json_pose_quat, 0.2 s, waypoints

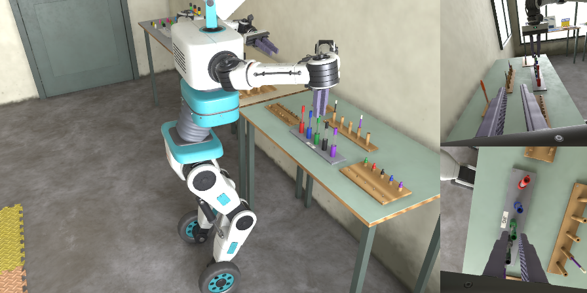R 414 -230 149, 1 0 -100, 99 16 1, 20. L 448 250 243, 20 -95 -24, -98 -21 0, 26. Base. Camera -386 -1405 890, 26 80 -54, 94 -34 -4
{"right": {"position": [0.414, -0.230, 0.149], "rotation": [0.004, 0.649, 0.761, 0.004], "gripper": 0.020}, "left": {"position": [0.448, 0.250, 0.243], "rotation": [0.388, 0.612, -0.497, 0.478], "gripper": 0.026}, "base": [0.000, 0.000, 0.000]}

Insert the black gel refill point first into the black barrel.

{"right": {"position": [0.418, -0.227, 0.155]}}
